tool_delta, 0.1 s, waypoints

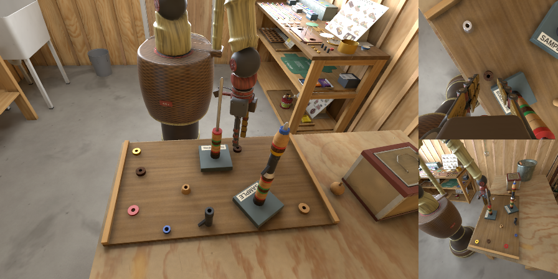R 126 543 586, 5 100 -1, -35 1 -94, 46. Camera 622, 3 69 72, 100 -4 0

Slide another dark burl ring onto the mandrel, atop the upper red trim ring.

R502499502500501500500
